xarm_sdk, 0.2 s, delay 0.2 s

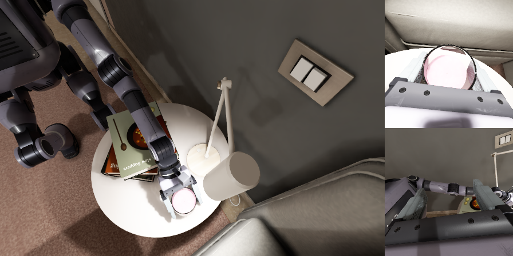R 425 -54 961, -22 97 -9, 97 20 -15, 94. L 749 258 509, 76 -10 -64, -13 -99 1, 84. Camera 814 224 1142, -40 30 -87, 57 82 2
right.set_servo_cartesian([424.9, -54.0, 961.0, -121.7, -79.9, 44.0])
right.set_gripper_position(850)
left.set_servo_cartesian([748.6, 258.2, 508.9, 178.9, -50.0, -6.4])
left.set_gripper_position(760)

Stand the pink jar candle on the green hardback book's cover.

right.set_servo_cartesian([424.9, -54.0, 960.9, -121.7, -79.9, 44.0])
left.set_servo_cartesian([747.5, 258.0, 544.9, 178.9, -50.0, -6.4])
left.set_gripper_position(669)
